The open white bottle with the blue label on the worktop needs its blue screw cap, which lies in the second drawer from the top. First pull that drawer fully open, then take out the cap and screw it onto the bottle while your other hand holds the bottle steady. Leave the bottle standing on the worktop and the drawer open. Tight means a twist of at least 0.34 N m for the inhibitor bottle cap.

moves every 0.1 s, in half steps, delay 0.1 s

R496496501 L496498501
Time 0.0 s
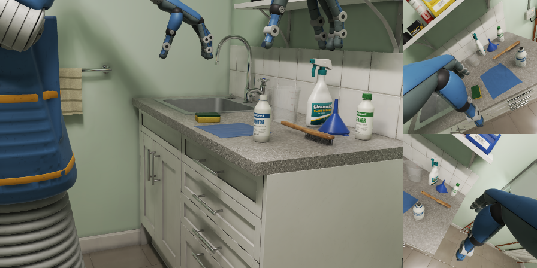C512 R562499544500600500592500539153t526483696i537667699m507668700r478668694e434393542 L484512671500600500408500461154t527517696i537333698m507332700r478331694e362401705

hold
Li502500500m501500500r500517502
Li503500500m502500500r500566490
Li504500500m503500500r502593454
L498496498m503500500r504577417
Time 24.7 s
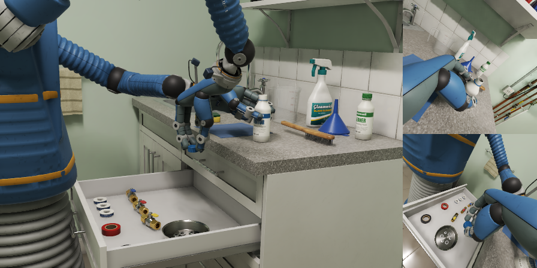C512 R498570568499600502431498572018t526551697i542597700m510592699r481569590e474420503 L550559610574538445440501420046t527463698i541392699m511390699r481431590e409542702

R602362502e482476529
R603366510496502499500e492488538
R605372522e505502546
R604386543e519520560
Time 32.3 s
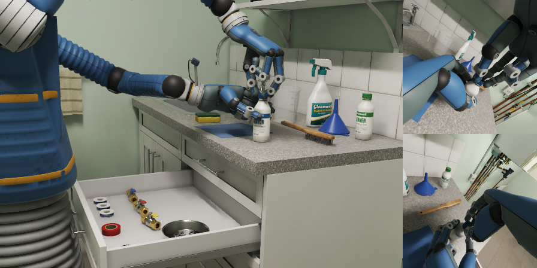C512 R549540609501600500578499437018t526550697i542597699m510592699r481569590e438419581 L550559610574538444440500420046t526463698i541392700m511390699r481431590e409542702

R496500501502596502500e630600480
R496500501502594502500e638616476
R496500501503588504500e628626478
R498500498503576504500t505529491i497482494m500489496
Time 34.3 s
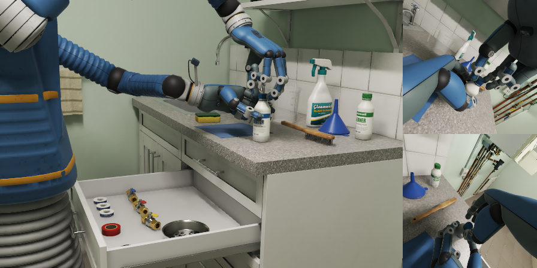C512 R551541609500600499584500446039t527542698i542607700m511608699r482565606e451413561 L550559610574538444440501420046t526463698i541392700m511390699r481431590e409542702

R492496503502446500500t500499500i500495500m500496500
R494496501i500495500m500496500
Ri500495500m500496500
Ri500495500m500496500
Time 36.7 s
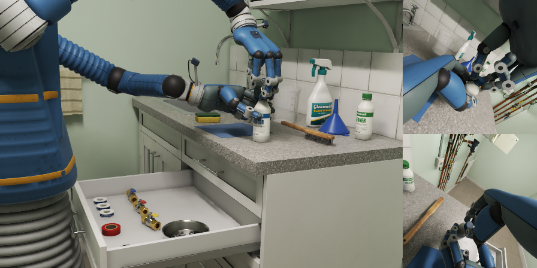C512 R550541609501600500537500407018t521548697i542591699m511594699r482568590e459431574 L549559610574538444439500420046t526463698i541392700m511390700r481431590e409541703

R495498497500542500500t512534489i496485494m498483492e545582515
R496500499500542500500
R496500499500532500500
R497500496500520502500
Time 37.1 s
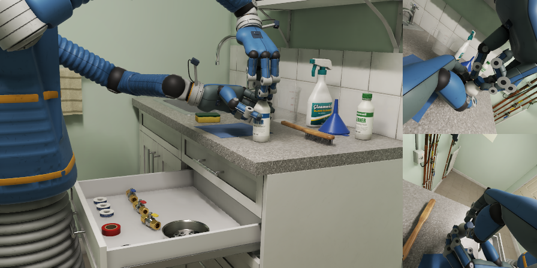C512 R550541609501600499515499401018t520548697i542591699m510594699r482569590e463440575 L549559610573538444439500421046t525463698i541392700m511389700r481431590e409541703

R495498497t515534489
hold
Rt517534489m500482491
hold
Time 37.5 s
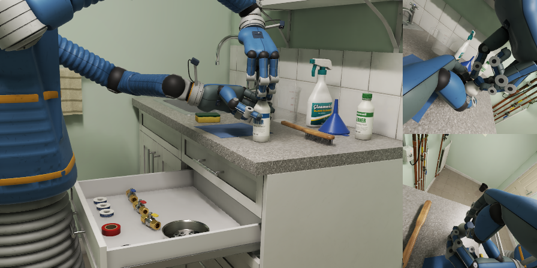C512 R550541609500600499510499401018t520548697i542590699m510594699r482569590e464441576 L549559610573538443439500421046t525463697i541392700m511389700r481431590e409541703

Rt511523494i498490496m499488495
Rt502505499i499498499m499497499
Rt499499500i500501500m499501500
Rt500498500i500502500m500502500
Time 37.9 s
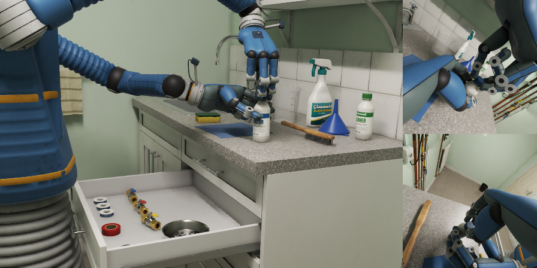C512 R550541609500600499510500401020t519547697i542591699m510595700r482569590e464441576 L549559610573538443439500421046t525463698i541392700m511389700r481431590e409541703

Rt501497500i500504500m500503500
Rt502496500i500507500m500506500r500499502
Rt505487500i501519500m500515499r500498508
Rt505488501i499522500m500516500r500498508
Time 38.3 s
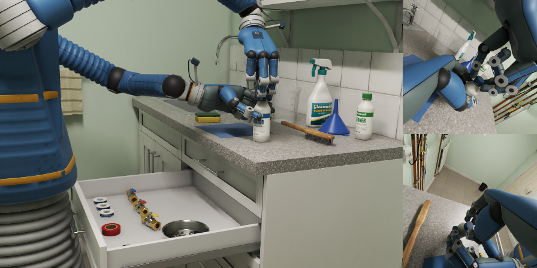C512 R550542609499600499509500400030t520543697i542598699m510601700r482568591e464442576 L550559610574538444440500420046t526463698i541392700m511389700r481431590e409541702

Rt505493501i499515501r500499509
R498496498t503499501i499505501r500499508
Rr500498507
Rt501501500i500499500m501501500
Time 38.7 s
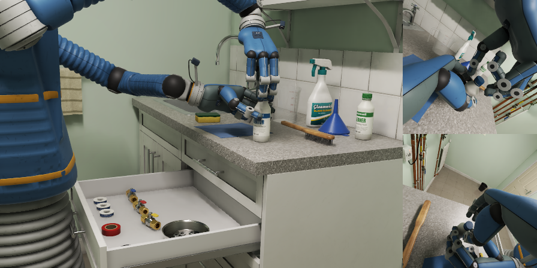C512 R550542609499600500509500400056t526533698i541616700m510615700r482566603e464442576 L550559610574538444440500420046t526463698i541392700m511389700r481431590e409541702

Lt502476495i499511497m500511497
Rr500500501 Lt500494499i500503499m500503499
Lt500501500i500499500m500499500
Lt500502500i500498500m500498500
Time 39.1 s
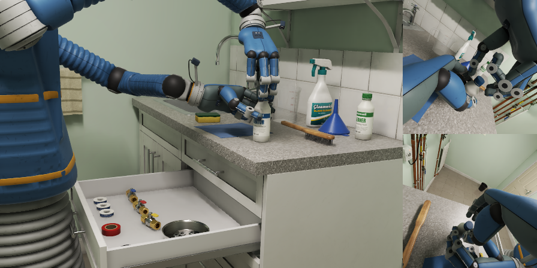C512 R550542609499600500509500400056t526534698i541616700m511616700r482564606e464442576 L550559610574538444440500420048t526464698i542391700m511389700r481431590e409541702

Lt500503500i500497500m500497500
Lt500504500i500493500m500495500r500501502
Lt500513500i500484500m500487500r500502507
Lt500519500i500479500m500481500r500505510
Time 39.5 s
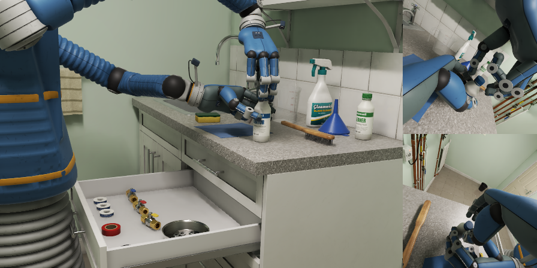C512 R550542609499600500509500400056t526534698i541616700m511616700r482564606e464442576 L550560610574538444440500420058t526468698i542385700m511384700r481431591e409542702

Li500483500m500483500r500504511
Lr500501508
Lr500500506
hold
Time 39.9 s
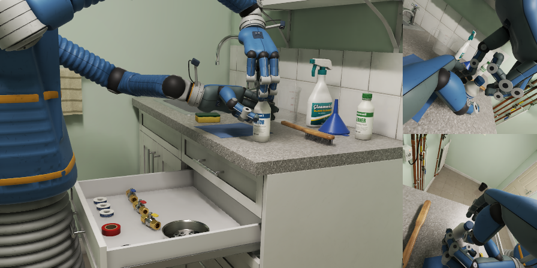C512 R550542609499600500509500400056t526534698i541616700m511616700r482564606e464442576 L550559610574538444440500420095t526485698i542365700m511365700r482435604e409542702

hold
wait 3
R497492496
R497480496
R497464496
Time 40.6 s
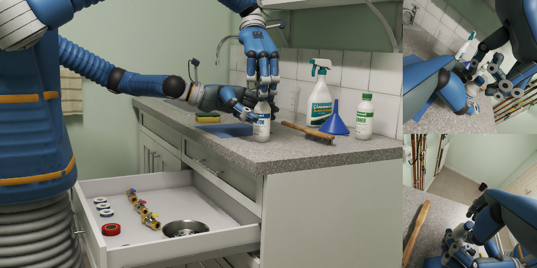C512 R550541609499600499509500400056t526534698i541616700m511616700r482564606e464441576 L550559610574538444440500420095t526486698i542365700m511365700r482436606e409542702

R495448495
R494440487 L494494501
R492436475 L485490508
R490432459 L472484516
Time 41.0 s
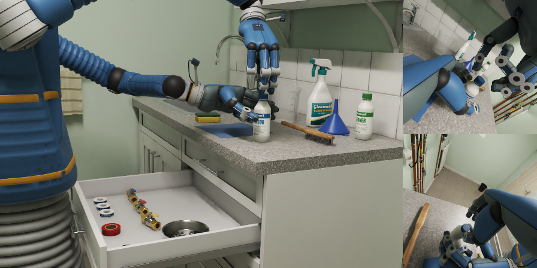C512 R550533608500600500509500400056t526534698i541616700m511616700r482564606e462437574 L549559610574538444440500420095t526486698i542365700m511365700r482436606e409542703

R485426442 L462478526
R483418430e493442455 L452474530e472496539
R483420428 L449472536
R486428435 L445470535
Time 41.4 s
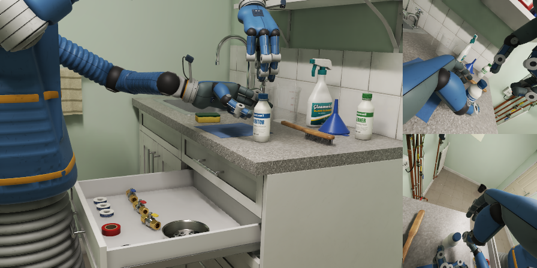C512 R548521598500600500509500400056t526534698i541616700m511616700r482564606e458424566 L543556615574538445440500420095t526486698i542365700m511364700r482436606e405541709

R488446451 L439464540
R493464467 L430458545e454484558
R495480483 L418450555e444480567
L410446559e436476573
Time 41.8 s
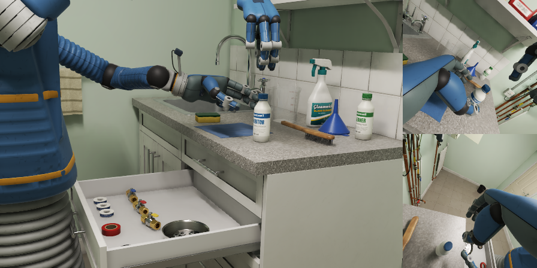C512 R547515592500600500509500400056t526534698i541616700m511616700r482564606e456418562 L532550622574538445440500420095t526486698i542365700m511364700r482436606e398538718

R495494497 L412446556e438472568
L422452547e444474559
L442464533
L463476522
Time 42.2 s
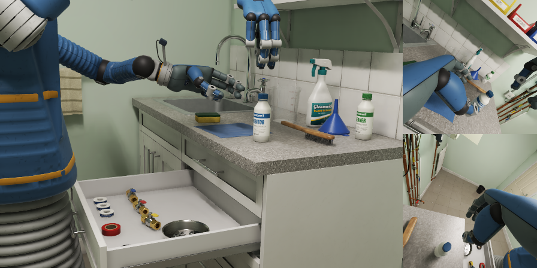C512 R546514591499600500509500400056t526534698i541616700m511616700r482564606e456418562 L519543631574538445440500420095t526486698i542365700m511364700r482436606e388534728

R499498496 L481486509
hold
hold
hold
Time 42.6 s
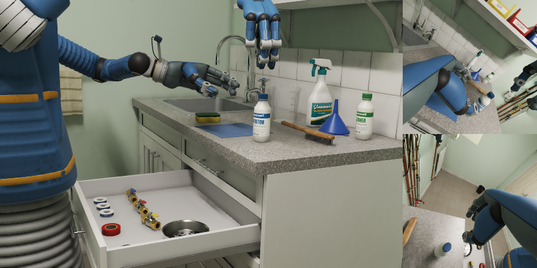C512 R547514591499600499509500400056t526534698i541616700m511616700r482564606e456418562 L517541632574538444440500420095t526486698i542365700m511364700r482436606e386533730

hold
L498496498
L498496498
R497496494 L497496496
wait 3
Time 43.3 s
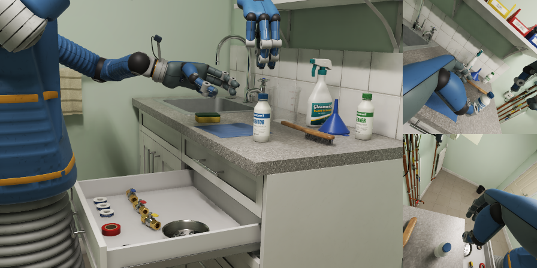C512 R546514591500600500509500400056t526534698i541616700m511616700r482564606e456418562 L517541632574538444440500420095t526486698i542365700m511364700r482436606e386533730

R497498496
hold
hold
hold
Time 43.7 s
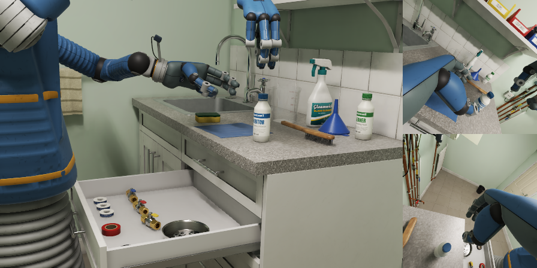C512 R546514591500600500509500400056t526534698i541616700m511616700r482564606e456418562 L517541632574538444440500420095t526486698i542365700m511364700r482436606e386533730

hold
hold
hold
hold
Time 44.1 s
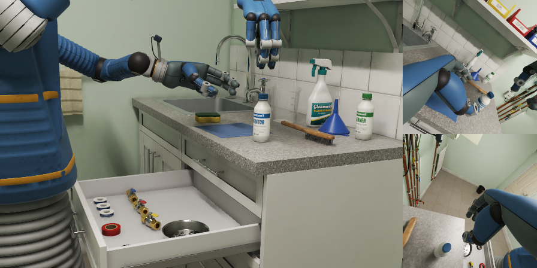C512 R546514591500600499509500400056t526534698i541616700m511616700r482564606e456418562 L517541632574538444440500420095t526486698i542365700m511364700r482436606e386533730

done
